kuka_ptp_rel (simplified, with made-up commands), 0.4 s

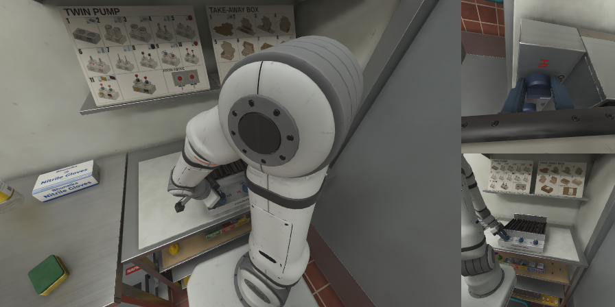R joints -32 2 145 -41 49 136, 336 42 990, 16 -49 -86, 95 31 0, 36. Torso joints 506. Base. Camera 0 121 1542, 68 -25 -68, -35 -94 0

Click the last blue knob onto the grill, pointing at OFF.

PTP_REL {A1 -0.01, A2 -2.56, A3 -0.51, A4 1.79, A5 2.25, A6 -2.64}
GRIP(26.3)
